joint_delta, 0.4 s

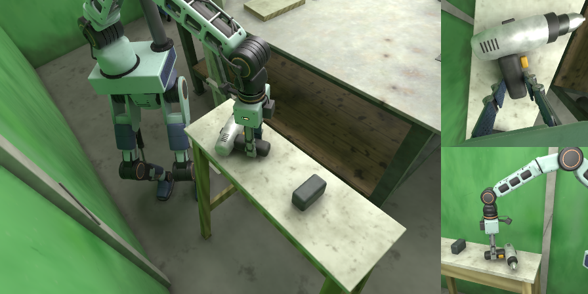R joints -53 45 8 76 -6 60 -12, 349 500 919, -1 -1 -100, -96 28 0, 41. Torso joints 342. Camera 837 547 1541, -60 -18 -78, -11 98 -14

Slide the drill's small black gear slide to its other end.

R506507549491457508337489
